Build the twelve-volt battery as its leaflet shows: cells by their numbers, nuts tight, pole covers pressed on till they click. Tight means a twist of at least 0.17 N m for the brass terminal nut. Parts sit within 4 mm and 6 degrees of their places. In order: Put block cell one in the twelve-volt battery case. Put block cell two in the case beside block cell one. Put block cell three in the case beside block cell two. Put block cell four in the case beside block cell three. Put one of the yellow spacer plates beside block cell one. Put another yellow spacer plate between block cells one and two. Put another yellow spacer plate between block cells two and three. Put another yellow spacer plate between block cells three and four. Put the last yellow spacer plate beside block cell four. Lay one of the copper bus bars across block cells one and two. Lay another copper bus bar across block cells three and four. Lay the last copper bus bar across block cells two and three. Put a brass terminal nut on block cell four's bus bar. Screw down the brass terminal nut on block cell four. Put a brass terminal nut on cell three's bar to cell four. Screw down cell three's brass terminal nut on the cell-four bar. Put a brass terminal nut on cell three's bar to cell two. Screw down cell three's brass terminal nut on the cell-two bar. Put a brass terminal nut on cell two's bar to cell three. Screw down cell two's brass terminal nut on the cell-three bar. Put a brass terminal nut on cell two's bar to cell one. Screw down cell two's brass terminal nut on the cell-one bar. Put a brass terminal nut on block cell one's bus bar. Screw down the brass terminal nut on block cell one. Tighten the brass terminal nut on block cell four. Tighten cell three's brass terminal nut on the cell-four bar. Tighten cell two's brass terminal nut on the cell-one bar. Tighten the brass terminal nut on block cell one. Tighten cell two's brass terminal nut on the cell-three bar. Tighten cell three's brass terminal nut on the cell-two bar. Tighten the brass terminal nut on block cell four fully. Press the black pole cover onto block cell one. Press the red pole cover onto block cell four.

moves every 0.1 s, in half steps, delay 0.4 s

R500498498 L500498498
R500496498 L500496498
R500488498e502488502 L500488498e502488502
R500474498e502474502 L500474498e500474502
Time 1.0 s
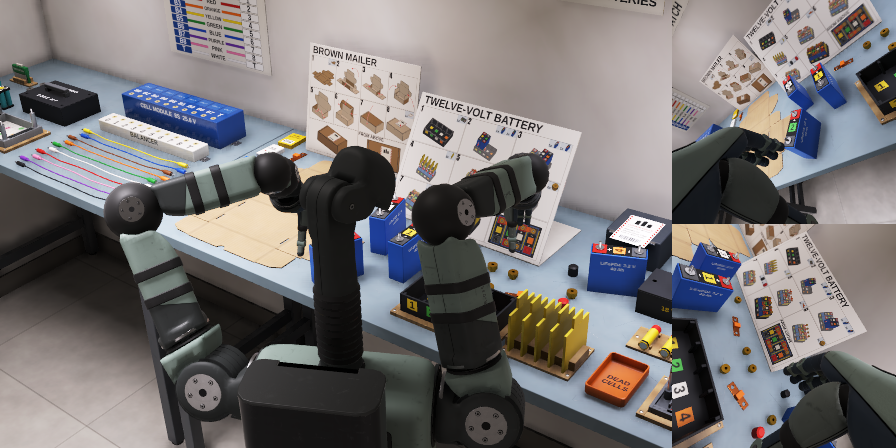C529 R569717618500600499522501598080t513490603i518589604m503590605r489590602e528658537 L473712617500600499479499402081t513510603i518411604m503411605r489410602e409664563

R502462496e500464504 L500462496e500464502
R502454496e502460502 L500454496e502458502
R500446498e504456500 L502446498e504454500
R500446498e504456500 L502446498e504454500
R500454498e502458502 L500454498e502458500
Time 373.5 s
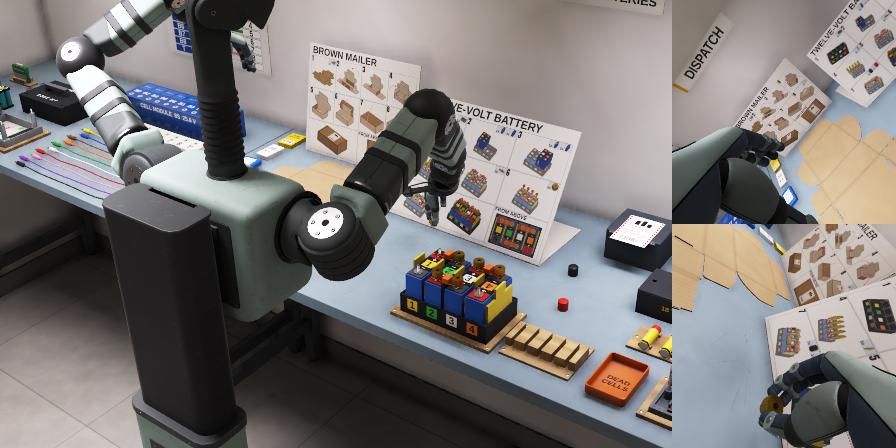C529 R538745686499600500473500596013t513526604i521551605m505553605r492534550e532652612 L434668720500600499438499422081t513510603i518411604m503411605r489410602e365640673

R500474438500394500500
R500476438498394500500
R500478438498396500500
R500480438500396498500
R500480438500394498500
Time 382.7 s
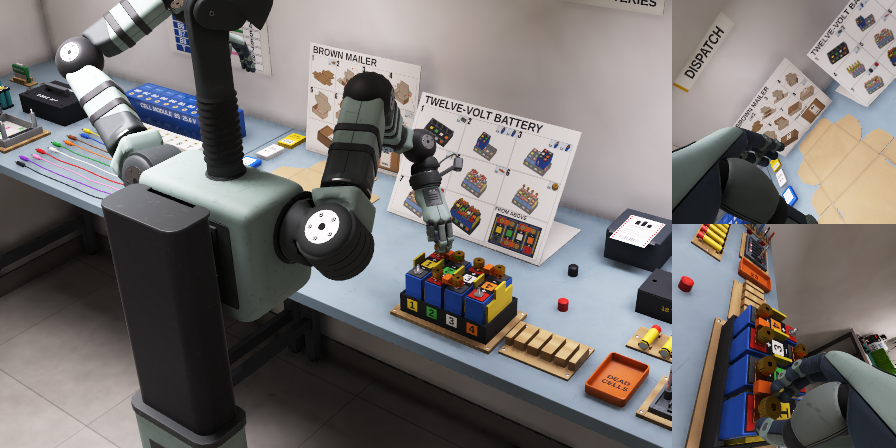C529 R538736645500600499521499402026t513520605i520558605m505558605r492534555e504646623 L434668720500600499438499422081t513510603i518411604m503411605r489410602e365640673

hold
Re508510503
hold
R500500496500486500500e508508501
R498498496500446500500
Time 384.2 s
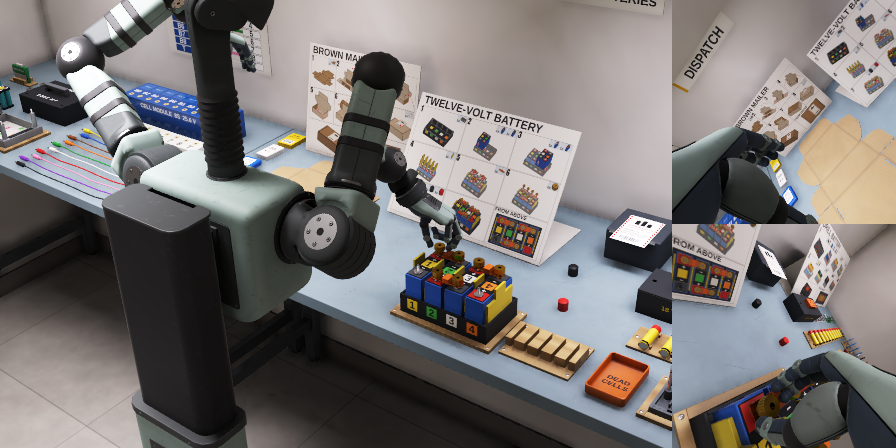C529 R537736644500600499599500484025t513521605i520558605m505558605r492534555e508633612 L434668720500600499438499422081t513510603i518411604m503411605r489410602e365640673

R500500498502404500500e537488446
R500498500502406500500e535498461
R502496500502404498500e549510463
R502496500500398500500
R502500498500392500500
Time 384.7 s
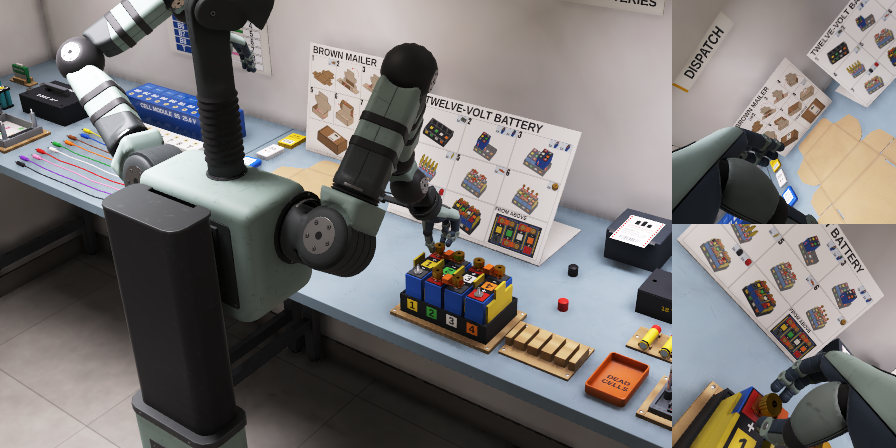C529 R536737644499600499561501579025t513521605i520558605m505558605r492534555e523625593 L434668720500600499438499422081t513510603i518411604m503411605r489410602e365640673

R504500496500390500500
R502500498502388500500
R500498498500388500500
R498498498500390498500
R498498498500388498500
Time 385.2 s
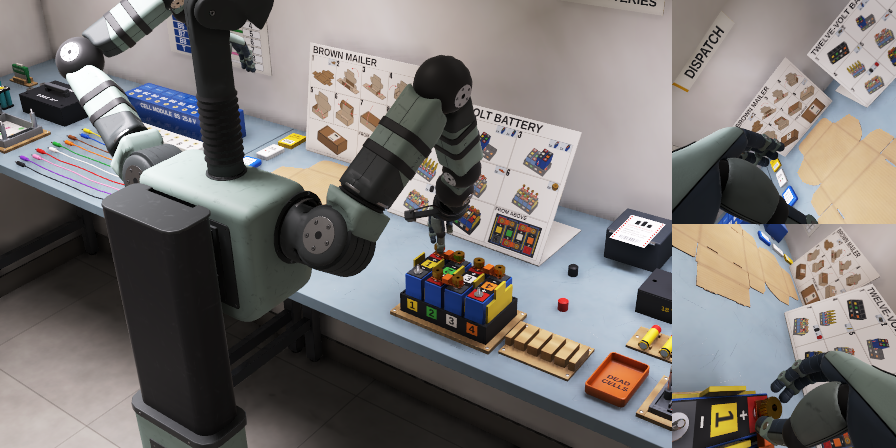C529 R536736644499600500473500596025t513521605i520558605m505558605r492534555e536631586 L434668720500600499438499422081t513510603i518411604m503411605r489410602e365640673

R500500496500390500500
R500500496498390500500
R500500496498392500500
R500500498500390500500
R500500498500390498500
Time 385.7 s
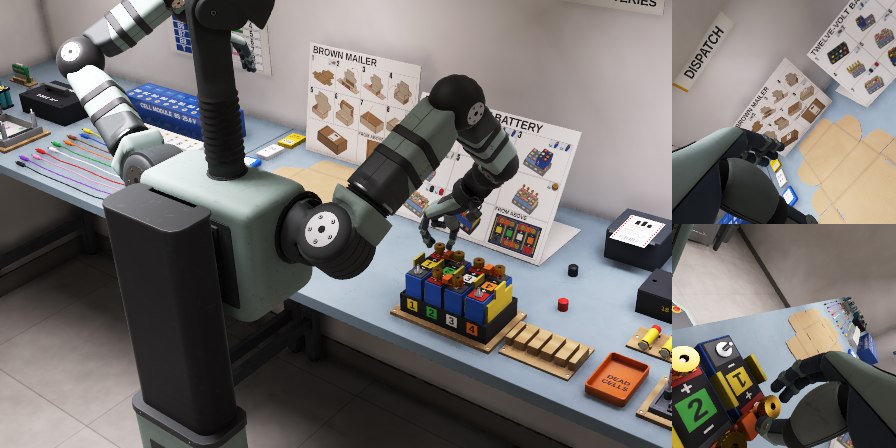C529 R537736645499600500403499525025t513521605i520558605m505558605r492534555e538642598 L434668720500600499438499422081t513510603i518411604m503411605r489410602e365640673

R498498498500392498500
R498498496500392498500
R500498496500416500500
R500498496498460500500
R502500496500490500500
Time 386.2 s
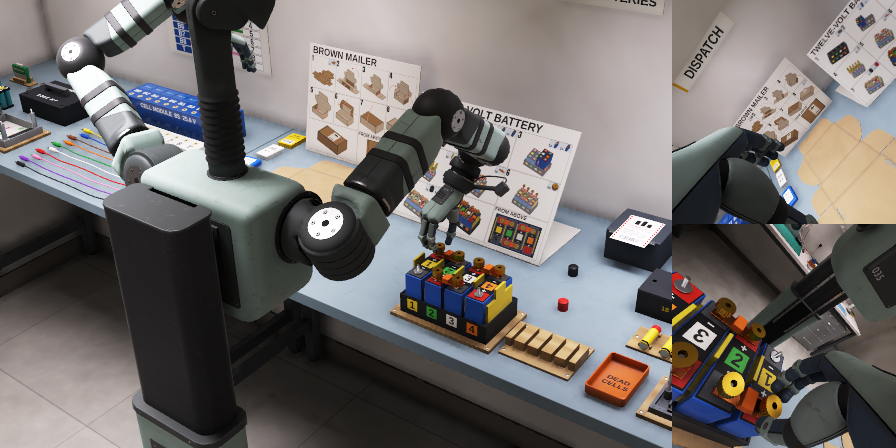C529 R538736645499600500422499438025t513521605i520558605m505558605r492534555e531651612 L434668720500600499438499422081t513510603i518411604m503411605r489410602e365640673

hold
hold
R500502496500506500500t500504500i499497500m500497500
R500504496500512500500t500505500i499495500m500495500
R500504496500526500500t500505500
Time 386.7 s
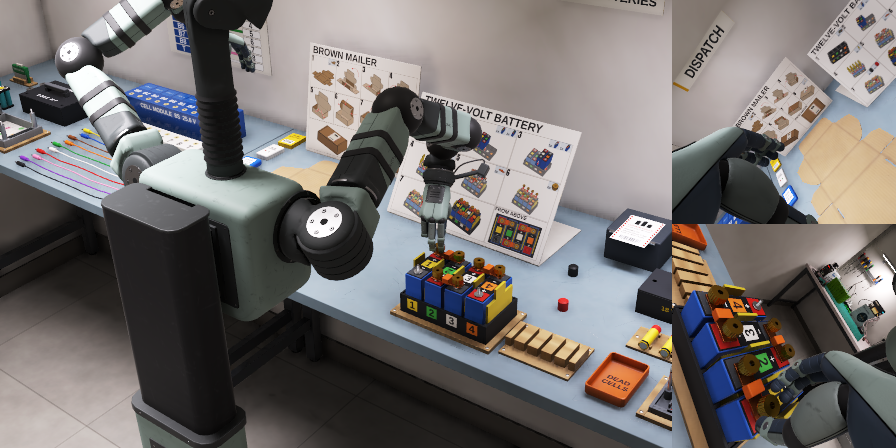C529 R537736645500600499470499405025t513521605i520558605m505558605r492534555e516654622 L434668720500600499438499422081t513510603i518411604m503411605r489410602e365640673

R499502494500546500500t500504500i500495500m500496500
R501500494500578500500t500508498i500497499m500497499
R501500494502602500500t502520492i499492497m500493496r500500498
R501498494502612500500t504527488i498489495m499489494
R497498494500614502500t505523490i498491497m499489495r500500497
